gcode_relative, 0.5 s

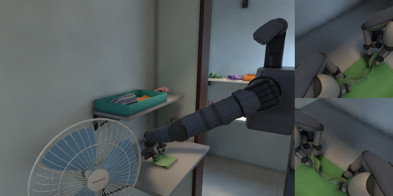R 613 -16 791, -29 36 -89, 95 25 -21, 0, tips 15 40 125, 16 54 126, 6 45 63, -10 43 57, -22 41 51. L 611 74 791, -31 -34 -89, -93 30 21, 0, tips 15 -40 125, 16 -54 126, 6 -45 63, -10 -43 56, -22 -42 51. Base. Camera 19 1109 1419, 52 -83 -21, -85 -53 0

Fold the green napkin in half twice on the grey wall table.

T1 G91 G1 X0.0 Y0.0 Z0.0 A0.0 B0.0 C0.0 S5.5
T1 M100 (thumb) -0.9 -16.2 3.0
T1 M100 (index) -3.0 17.8 2.9
T1 M100 (middle) 0.0 -0.4 6.4
T1 M100 (ring) 0.0 -1.3 6.4
T1 M100 (little) 0.7 -2.2 6.5
T2 G91 G1 X0.2 Y-0.2 Z-0.5 A-0.1 B0.2 C0.0 S5.5
T2 M100 (thumb) -0.7 17.5 3.6
T2 M100 (index) -2.9 -17.2 2.9
T2 M100 (middle) 0.0 1.1 7.6
T2 M100 (ring) 0.2 2.3 7.3
T2 M100 (little) 0.6 1.0 5.0
